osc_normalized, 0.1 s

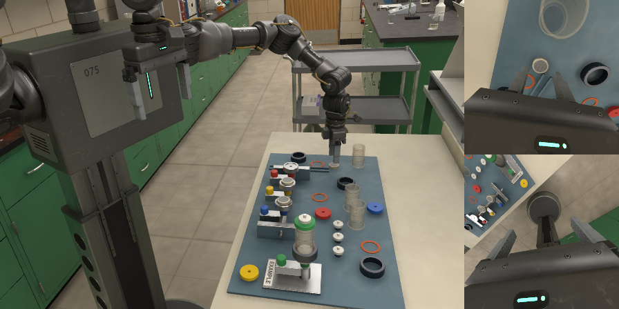R 315 -33 496, 0 0 -100, 0 -100 0, 110. L 352 669 57, 0 -1 -100, 64 -77 1, 50. Camera 873 -485 738, -58 67 -46, 78 62 -9

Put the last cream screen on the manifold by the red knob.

[0.000, 0.000, 0.000, 0.000, 0.000, 0.000, -1.00, 0.000, 0.000, 0.000, 0.000, 0.000, 0.000, 0.10]
